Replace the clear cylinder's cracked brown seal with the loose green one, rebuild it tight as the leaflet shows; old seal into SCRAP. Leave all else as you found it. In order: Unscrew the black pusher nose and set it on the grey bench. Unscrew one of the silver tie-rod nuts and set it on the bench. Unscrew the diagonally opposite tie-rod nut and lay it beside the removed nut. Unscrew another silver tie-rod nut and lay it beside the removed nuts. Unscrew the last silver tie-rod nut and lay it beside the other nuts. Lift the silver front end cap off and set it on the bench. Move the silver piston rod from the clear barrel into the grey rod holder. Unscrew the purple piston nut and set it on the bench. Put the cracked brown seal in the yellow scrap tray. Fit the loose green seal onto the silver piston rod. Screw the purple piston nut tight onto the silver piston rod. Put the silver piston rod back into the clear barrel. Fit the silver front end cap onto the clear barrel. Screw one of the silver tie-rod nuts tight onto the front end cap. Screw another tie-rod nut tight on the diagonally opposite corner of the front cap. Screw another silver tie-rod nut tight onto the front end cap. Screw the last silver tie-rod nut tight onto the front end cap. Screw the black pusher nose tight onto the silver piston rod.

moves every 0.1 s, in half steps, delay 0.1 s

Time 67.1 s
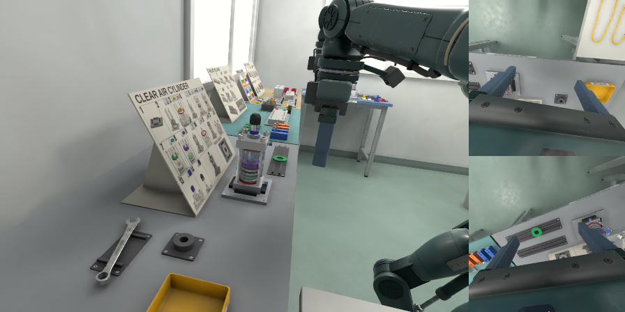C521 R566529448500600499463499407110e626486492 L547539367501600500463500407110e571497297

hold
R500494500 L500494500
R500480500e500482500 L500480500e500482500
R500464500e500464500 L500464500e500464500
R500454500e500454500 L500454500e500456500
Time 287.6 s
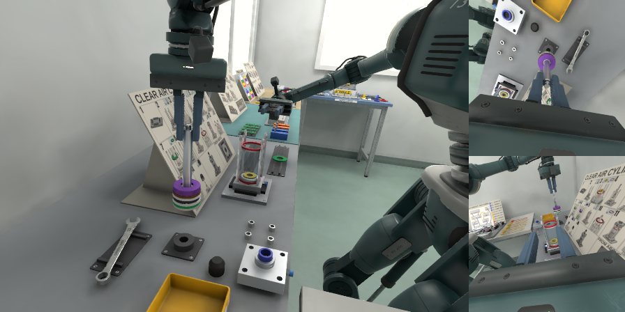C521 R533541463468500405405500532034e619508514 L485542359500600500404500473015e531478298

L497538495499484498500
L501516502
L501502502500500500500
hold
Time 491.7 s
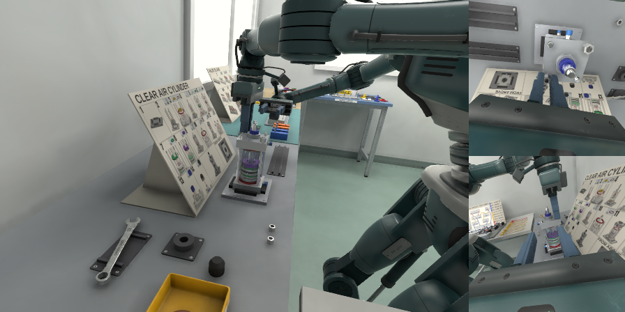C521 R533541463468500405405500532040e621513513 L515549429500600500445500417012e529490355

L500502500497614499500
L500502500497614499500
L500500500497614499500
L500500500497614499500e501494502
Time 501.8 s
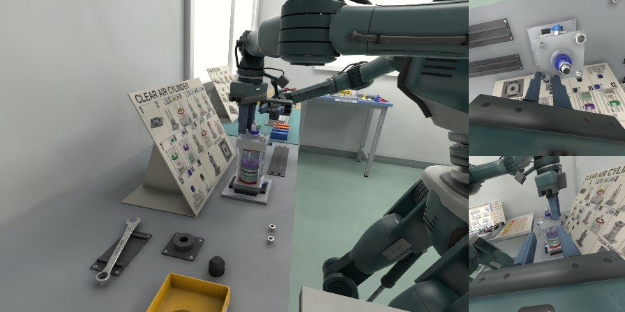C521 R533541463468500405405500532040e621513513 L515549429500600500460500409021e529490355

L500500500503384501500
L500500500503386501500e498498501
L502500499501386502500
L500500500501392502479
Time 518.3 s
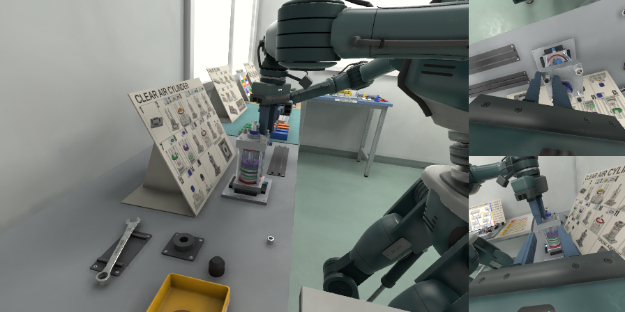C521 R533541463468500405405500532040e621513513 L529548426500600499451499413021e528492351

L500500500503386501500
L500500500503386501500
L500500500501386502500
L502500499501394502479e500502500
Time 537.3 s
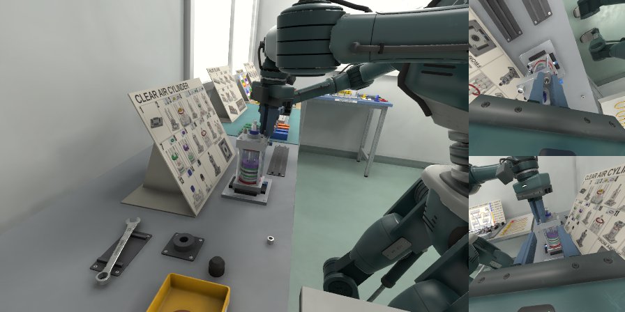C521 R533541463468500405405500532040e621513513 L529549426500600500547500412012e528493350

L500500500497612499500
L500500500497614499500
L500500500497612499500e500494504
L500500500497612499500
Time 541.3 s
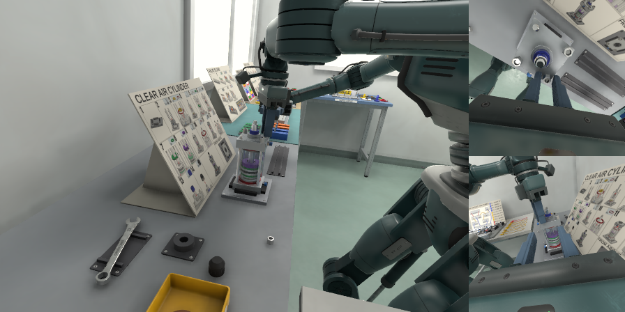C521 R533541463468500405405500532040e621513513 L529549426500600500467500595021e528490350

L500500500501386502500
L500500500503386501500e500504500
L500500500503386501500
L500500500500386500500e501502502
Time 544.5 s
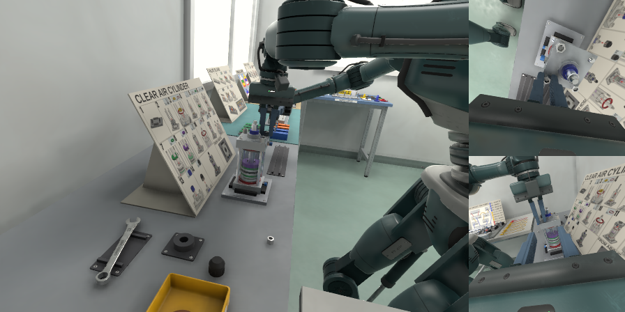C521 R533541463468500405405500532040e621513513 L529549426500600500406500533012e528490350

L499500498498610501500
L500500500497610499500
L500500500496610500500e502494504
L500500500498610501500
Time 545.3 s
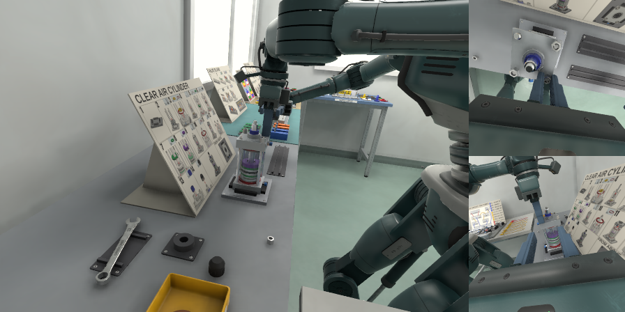C521 R533541463468500405405500532040e621513513 L529550426500600500544500590012e528489350

L500500500497610499500
L500500500497602499500
L500500500500564500500
L500500500500524500500
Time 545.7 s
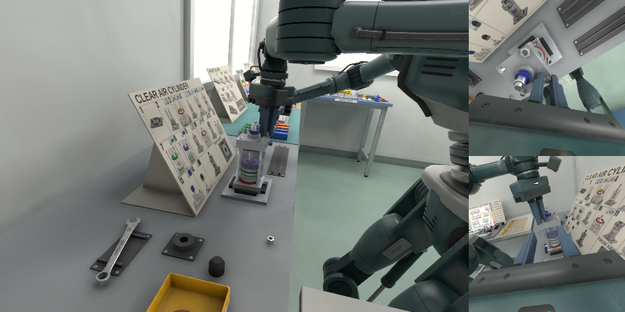C521 R533541463468500405405500532040e621513513 L529550426500600500595500533012e528489350

hold
hold
L500500500498502501510
L500500500500502500509
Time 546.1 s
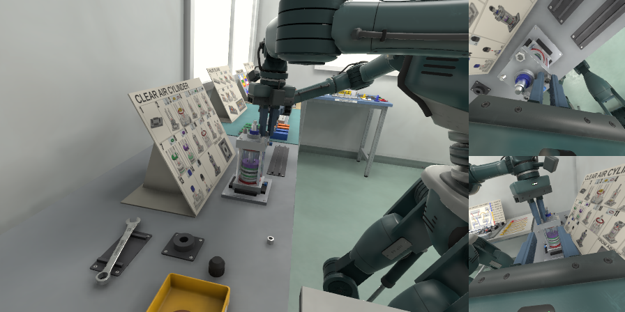C521 R533541463468500405405500532040e621513513 L529550426500600500595500530016e528489350

L500500500500500500500
hold
L500496500
L500476500500498500500
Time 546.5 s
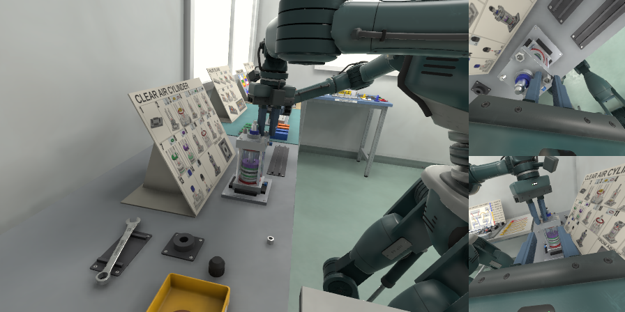C521 R533541463468500405405500532040e621513513 L529550426500600500595500530021e528489350

L499454498500488500500e496470497
L499440485500458500500e496458484
L499440464501430502500
L494460430501416502500
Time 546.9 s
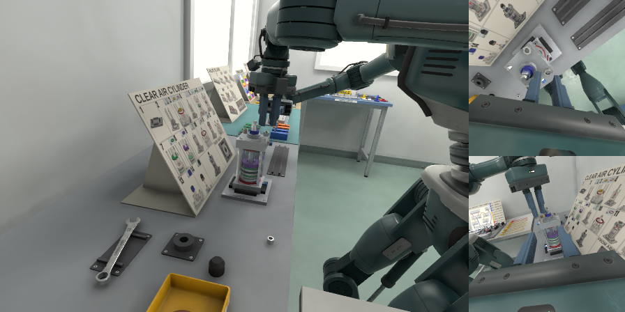C521 R533541463468500405405500532040e621513513 L529539423500600500586500551021e527482346

L492488402502412499500
L493502390502410499500
L493510390500408500500e499500389
L496520395500408500500e507504399
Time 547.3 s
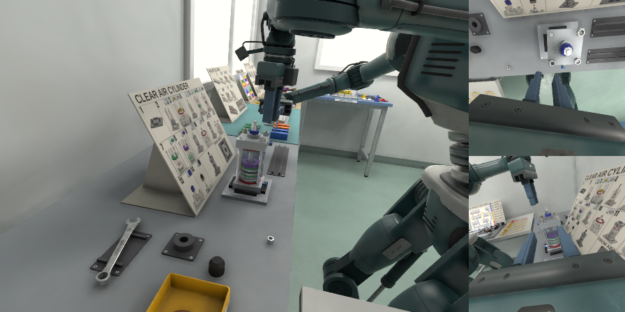C521 R533541463468500405405500532040e621513513 L527536402499600500536500593021e525482323

L498534403499408498500e512516405
L499552414499406498500e515526419
L502568424500406500500e519530430
L503580435501408502500e520538441
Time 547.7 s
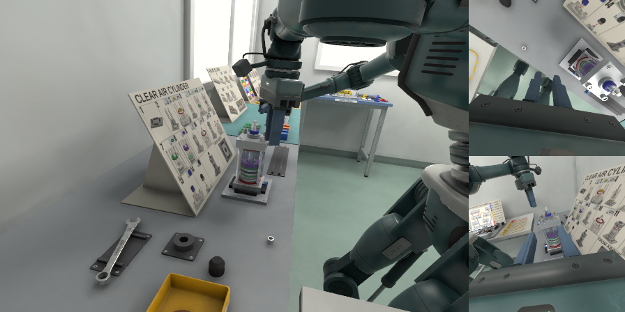C521 R533541463468500405405500532040e621513513 L527545382500600500465500594021e528486305

L505592443500408500500e521546450
L506598449502410499500e522546456
L507598453500414500500e523552463
L505588463500426500500e521550475
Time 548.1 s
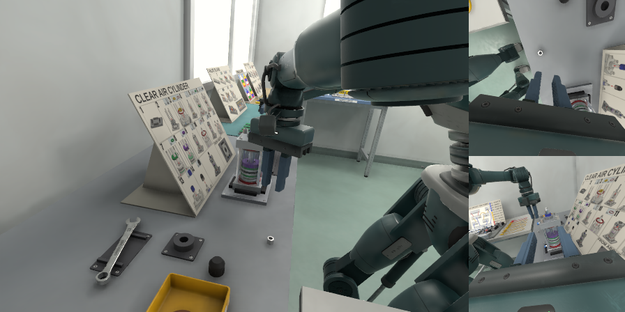C521 R533541463468500405405500532040e621513513 L528566369500600500413500550021e533497295

L503574476501442502500e517540484
L501552486501462502500e509524495
L502532495500480500500e504516503
L500516500500492500500
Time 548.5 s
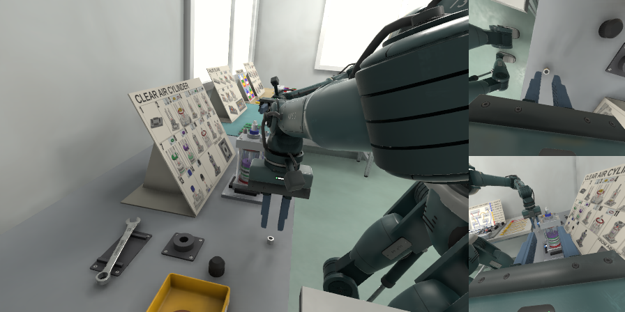C521 R533541463468500405405500532040e621513513 L528580365500600500401500513021e535504293

hold
hold
hold
hold
L498516501
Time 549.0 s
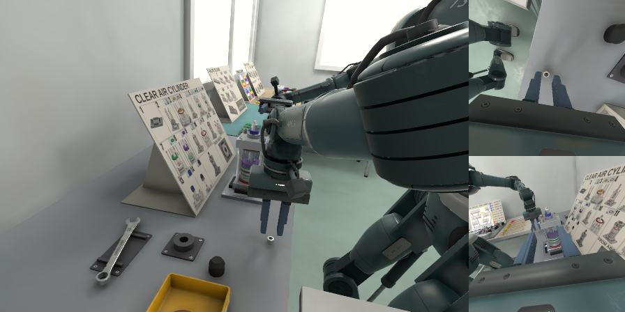C521 R533541463468500405405500532040e621513513 L528582365500600500401500512021e535504293

L499530503
L501530502
L500522500
L500512500
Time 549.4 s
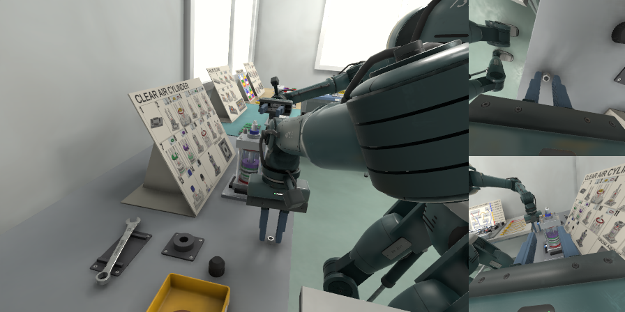C521 R533541463468500405405500532040e621513513 L528587365500600500401500512021e536507294

L500504500
hold
L500500500500500500479
hold
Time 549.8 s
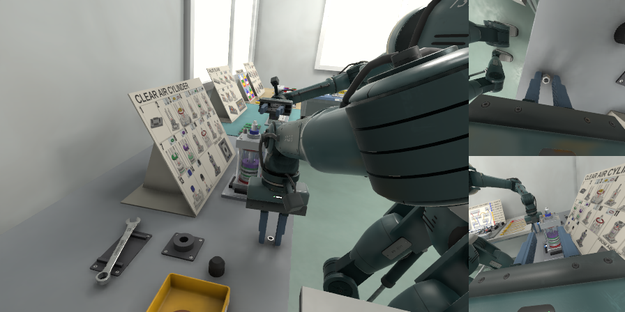C521 R533541463468500405405500532040e621513513 L528588365500600500401500512018e536507294

hold
hold
hold
hold
L500472500500478500500
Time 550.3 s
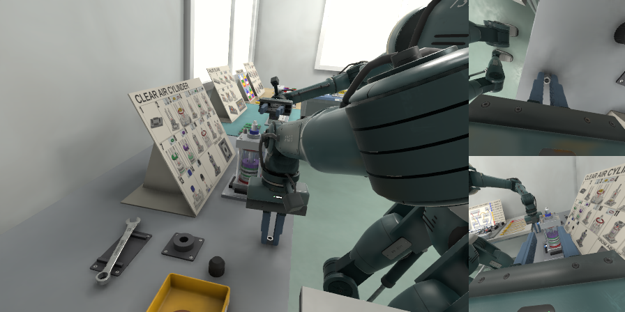C521 R533541463468500405405500532040e621513513 L529587365500600500400500509012e536507294

L500444504500454500500
L498426517500428500500
L494416531501410502500e485476515
L494412540501402502500e480474527
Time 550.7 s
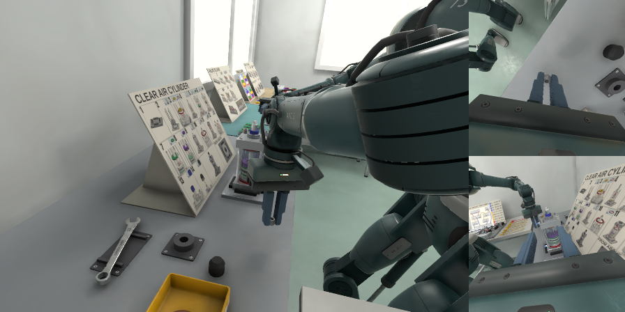C521 R533541463468500405405500532040e621513513 L528572369499600500408499461012e534503295

L493414542502398499500e480478534
L494416544502396499500e480480538
L492420545500398500500e479476541
L487430552501400502500
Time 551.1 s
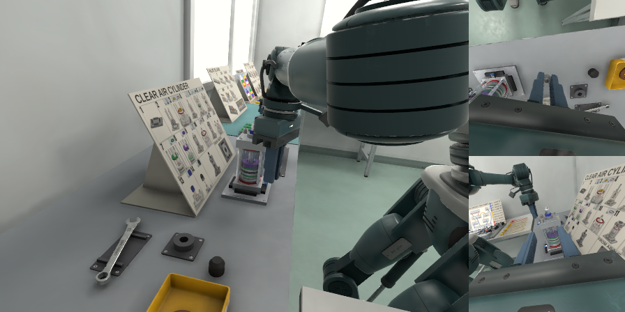C521 R533541463468500405405500532040e621513513 L526552380500600500471500404012e530498303

L484442559501398502500
L480456563503398501500
L474466569503398501500
L468480576503398501500e488490579
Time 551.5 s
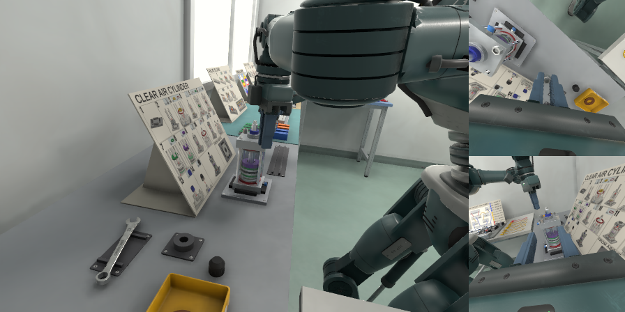C521 R533541463468500405405500532040e621513513 L521542394500600500546500411012e526496317

L463490583501398502500e492488586
L462496586501400502500
L464500581502406504500
L472502561502430504500
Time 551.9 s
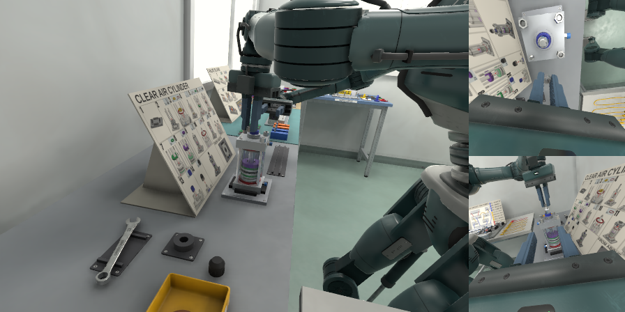C521 R533541463468500405405500532040e621513513 L514542411501600499591499458012e525494337

L481502537501456502500
L492502518503478501500
hold
hold
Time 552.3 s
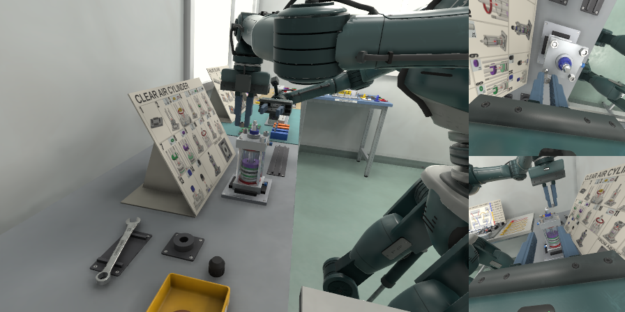C521 R533541463468500405405500532040e621513513 L512542416500600500597500478012e526495342

hold
L497516499498488501500
L497530499498478501500
L500526500500484500500
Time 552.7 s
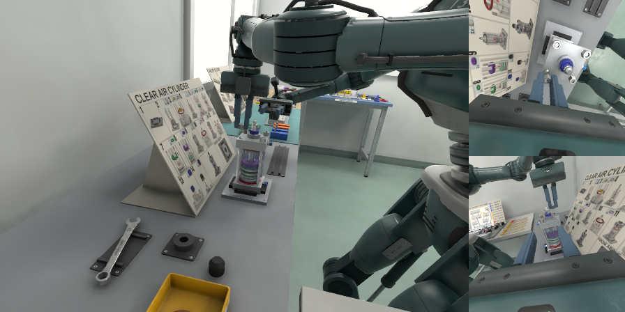C521 R533541463468500405405500532040e621513513 L512546416500600499599500488012e526496342

L500516500
L500512500500498500500
L500508500
L500504500
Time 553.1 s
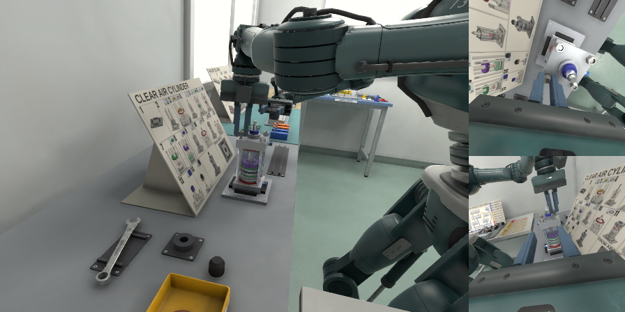C521 R533541463468500405405500532040e621513513 L512548416500600499599500489012e527498342

hold
hold
L498502501500546500500e499490494
L498502501500592500500
L498502501500608500500
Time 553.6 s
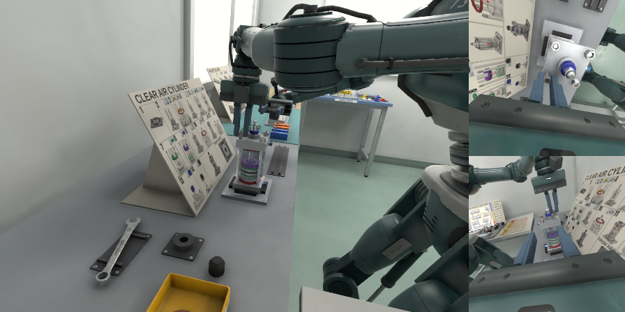C521 R533541463468500405405500532040e621513513 L512548416500600500590500457012e526497342

L500502500500610500500
L500502500497610499500
L500502500497610499500e499488498
L500502500497610499500
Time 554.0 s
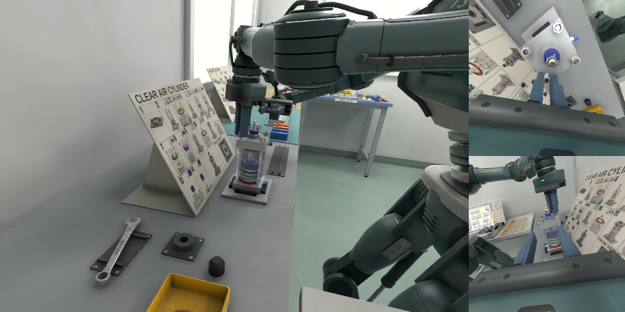C521 R533541463468500405405500532040e621513513 L512548416500600500518500402012e526495341

L500502500497610499500
L500502500497608499500
L500502500497608499500e499492503
L500502500497610499500
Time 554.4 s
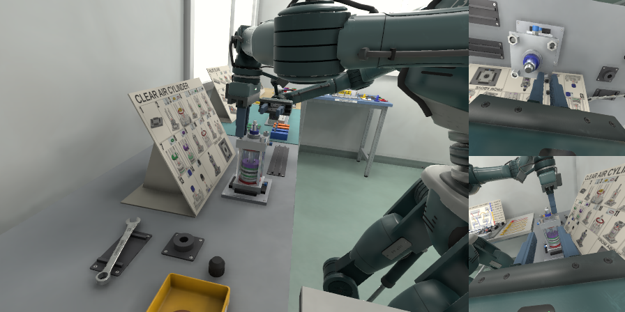C521 R533541463468500405405500532040e621513513 L512548416500600500439500420012e526494341

L500502500497610499500
L500502500497608499500
L499502498497608499500e499492503
L499502498497608499500
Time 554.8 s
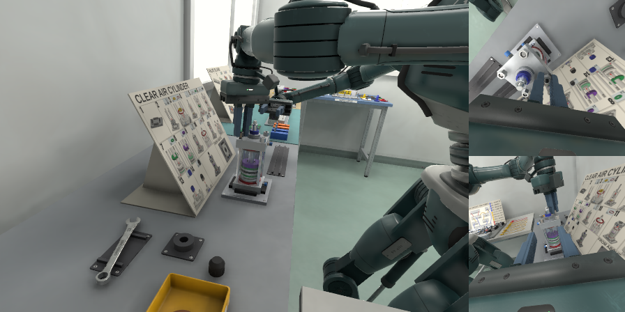C521 R533541463468500405405500532040e621513513 L512548416500600501400500491012e526493341

L499502498497610499500
L499502498497610499500
L500502500498608501500e499492503
L499502498498608501500
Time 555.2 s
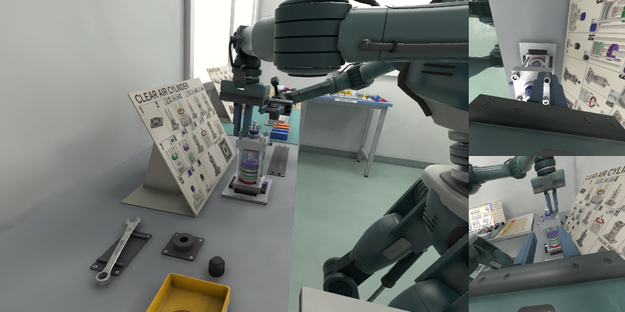C521 R533541463468500405405500532040e621513513 L512548416500600501427500568012e526492341

L499502498498610501500
L499502498497608499500
L499502498497610499500e500492500
L499502498498610501500
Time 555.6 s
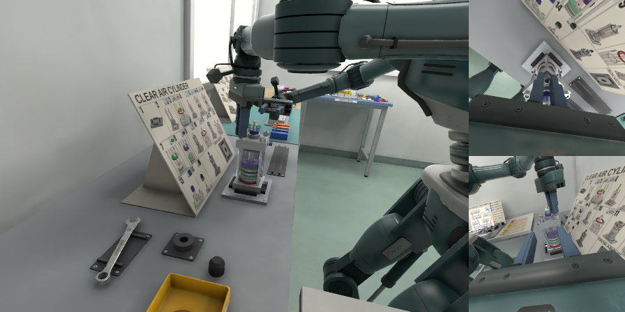C521 R533541463468500405405500532040e621513513 L512548416500600501491499600012e526491341

L499502498498608501500
L499502498497608499500
L497502499496608500500
L497502499496610502500e500494504
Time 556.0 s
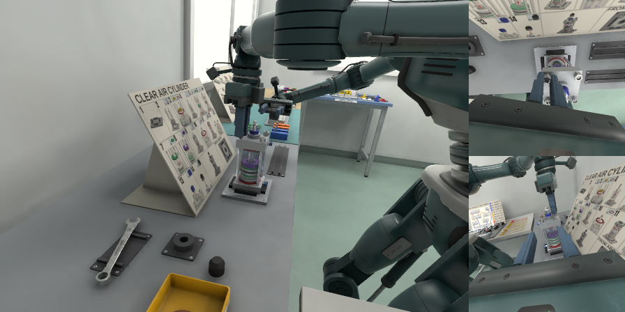C521 R533541463468500405405500532040e621513513 L512548416500600500567500574012e526491341

L497502499498602501510
L497502499498562501509
L500500500500522500500
hold
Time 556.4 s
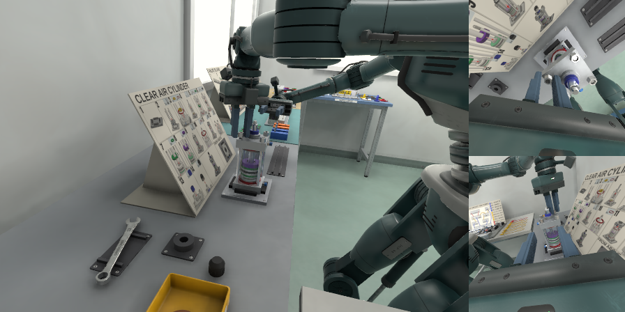C521 R533541463468500405405500532040e621513513 L512549416500600500594500534021e526490341

L501498502500490500500
L500500500500450500500
L500500500501408502500e500498500
L500500500501390502500
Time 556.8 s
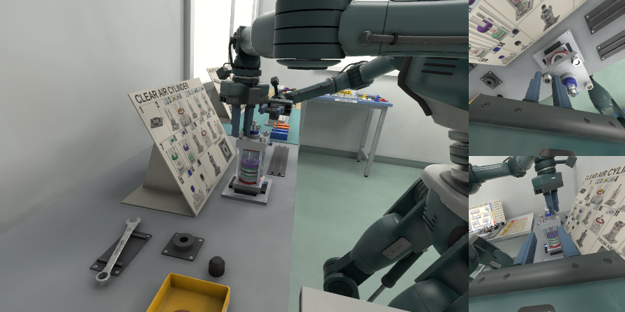C521 R533541463468500405405500532040e621513513 L512548416500600500568501573021e526490341

L500500500503386501500
L500500500503386501500e499498498
L500500500500386500500
L500498500500386500500
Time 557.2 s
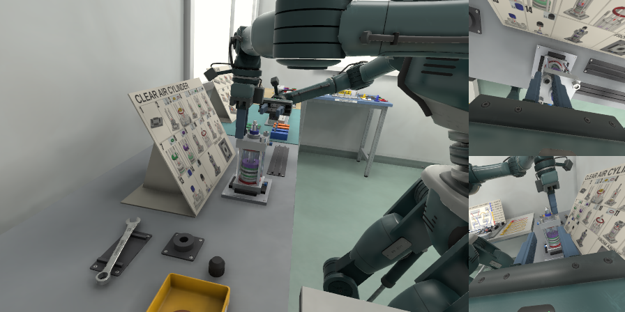C521 R533541463468500405405500532040e621513513 L512548416500600500499500600021e526490341

L501500502503386501500
L500502500501386502500e501502497
L500500500501386502500
L500498500503386501500
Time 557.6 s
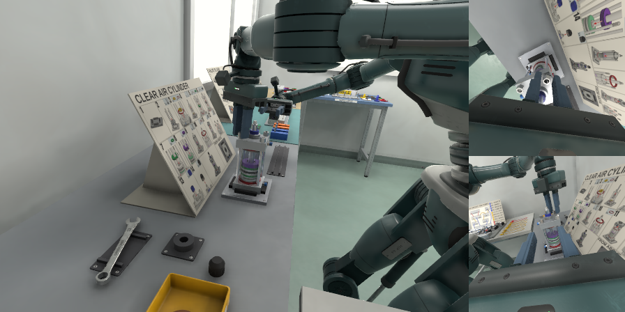C521 R533541463468500405405500532040e621513513 L512548416499600500423500564021e526491342

L500500500502386499500e500500500
L500500500500386500500
L500500500501384502500
L500500500503386501500
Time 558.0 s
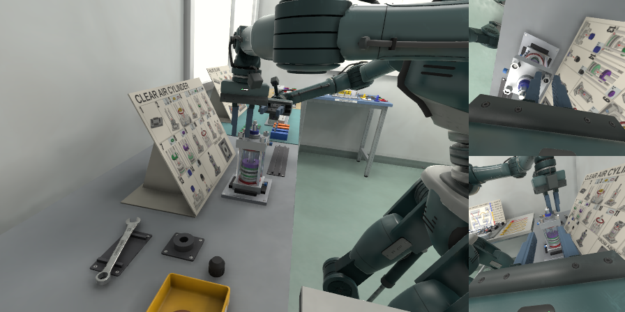C521 R533541463468500405405500532040e621513513 L512548416500600500402500481021e526492342

L500500500503386501500
L500500500501386502500e501504502
L500500500501386502500
L500500500503386501500e500502500
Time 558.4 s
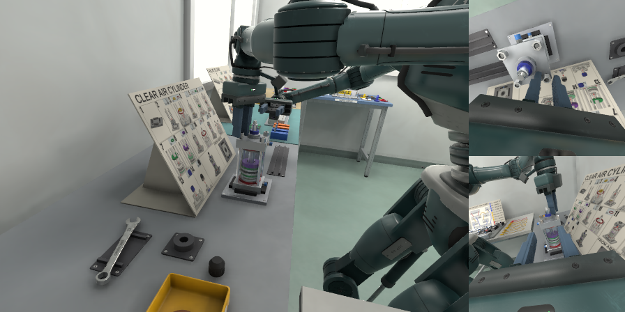C521 R533541463468500405405500532040e621513513 L512548416499600500451499413021e526494342

L500502500503388501500
L500500500503386501500
L502500499502386499500e500504500
L500500500502386499500
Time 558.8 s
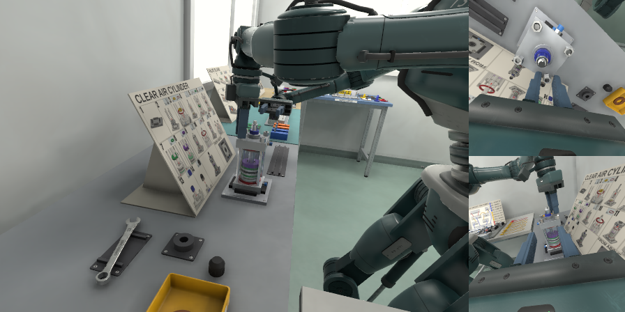C521 R533541463468500405405500532040e621513513 L512548416500600500535500406021e526495342

L500500500501394502479
L500500500501434502500
L500500500
L500500500500496500500
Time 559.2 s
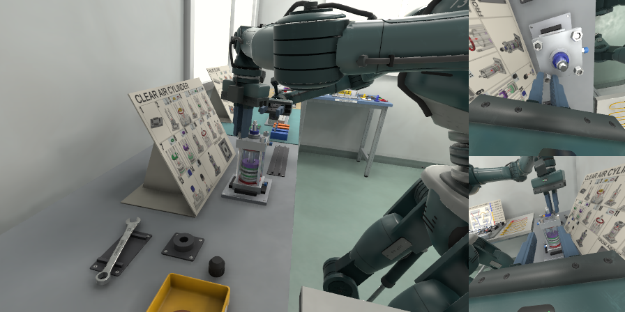C521 R533541463468500405405500532040e621513513 L512548416500600500577500436012e526496342

L500500500500508500500
L500500500500550500500
L500500500499592498500e498490501
L500500500499610498500
